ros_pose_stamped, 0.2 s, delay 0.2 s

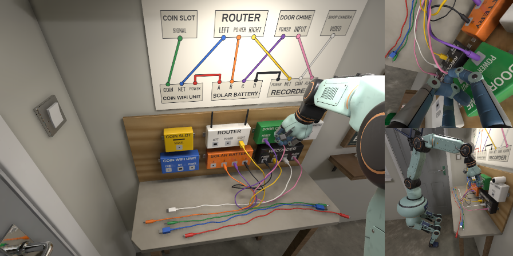R 550 -227 995, 30 -1 -95, 95 0 30, 12, tips 0 28 101, 7 3 145, -7 3 145. Base. Head -8 34. Camera 70 198 1428, 82 -11 -56, -13 -99 0
pose: {position: {x: 0.5497, y: -0.2269, z: 0.9949}, orientation: {x: 0.698, y: 0.699, z: 0.103, w: 0.113}}
gripper: {position: 0.0123}
thumb: {thumb_x: 0.0000, thumb_y: 0.0276, thumb_z: 0.1005}
index: {index_x: 0.0070, index_y: 0.0028, index_z: 0.1445}
middle: {middle_x: -0.0068, middle_y: 0.0028, middle_z: 0.1447}
base: {forward: 0.0000, left: 0.0000, turn_left: 0.000}
head: {pan: -0.132, tilt: 0.595}

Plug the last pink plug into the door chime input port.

pose: {position: {x: 0.5484, y: -0.2267, z: 0.9962}, orientation: {x: 0.699, y: 0.699, z: 0.103, w: 0.113}}
gripper: {position: 0.0230}
index: {index_x: 0.0140, index_y: 0.0069, index_z: 0.1445}
middle: {middle_x: -0.0138, middle_y: 0.0069, middle_z: 0.1447}
base: {forward: -0.0003, left: 0.0000, turn_left: 0.000}
head: {pan: -0.131, tilt: 0.597}
